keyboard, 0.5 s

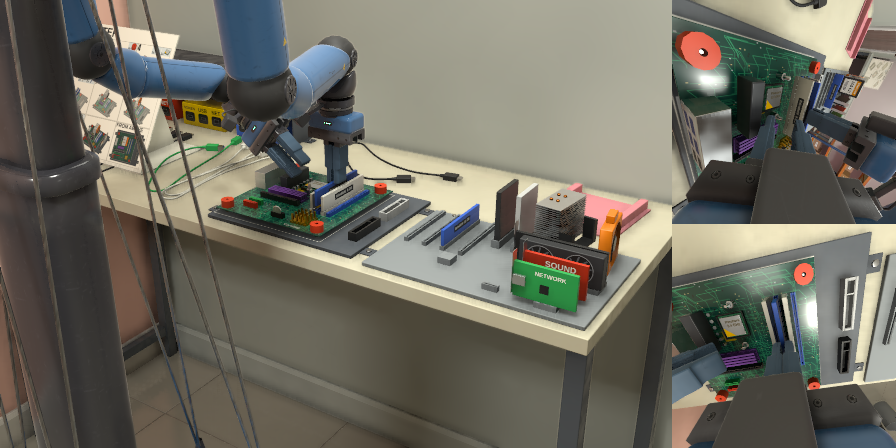R -14 594 1521, -1 100 -1, 82 0 -58, 5. L -90 597 1587, 64 62 -45, 51 -78 -36, 26. Base. Camera 1489, -1 42 91, 100 3 0

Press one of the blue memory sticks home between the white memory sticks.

R> d2 f6 w1 k1 j1 x5
